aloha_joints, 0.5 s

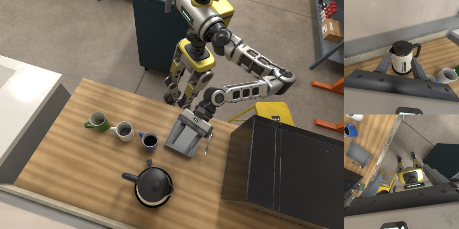R joints 155 5 -102 77 -26 101 -108, 277 34 487, 0 0 -100, 0 -100 0, 110. L joints 60 106 -54 116 -130 47 42, 452 547 321, 81 39 -45, 31 -92 -24, 53. Torso joints 482. Camera 598 642 912, -27 -33 -90, -88 47 9
[1.044, 1.843, -0.943, 2.025, -2.262, 0.826, 0.739, 0.48, 2.704, 0.089, -1.779, 1.351, -0.454, 1.757, -1.893, 1.00, 0.482]

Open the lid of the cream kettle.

[1.028, 1.641, -0.995, 1.736, -2.307, 0.731, 0.896, 0.48, 2.704, 0.089, -1.779, 1.352, -0.454, 1.757, -1.892, 1.00, 0.482]
